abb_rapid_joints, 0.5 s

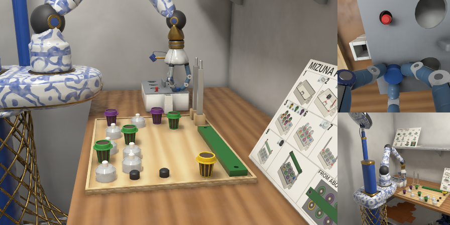R joints -33 43 -33 107 36 40 -74, 513 57 94, 2 1 -100, 61 79 2, 25, tips 0 -21 147, 18 10 147, -18 10 147. Torso joints 585. Base. Camera 278 -1319 394, 14 95 -28, 99 -15 0
MoveAbsJ [-32.6,43.0,-33.2,106.8,36.0,39.9,-73.9], vmax, fine, tool0;
g_MoveTo 25.4;
Set_thumb [0.0,-21.1,146.6];
Set_index [17.9,10.1,147.0];
Set_middle [-17.8,10.1,146.9];
Set_torso [585.1];
Set_base [0.0,0.0,0.0];

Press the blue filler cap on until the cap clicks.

MoveAbsJ [-32.8,42.6,-33.5,106.8,35.7,40.3,-73.6], vmax, fine, tool0;
g_MoveTo 9.1;
Set_thumb [0.0,-8.1,140.6];
Set_index [1.2,0.4,137.9];
Set_middle [-1.4,0.9,137.6];
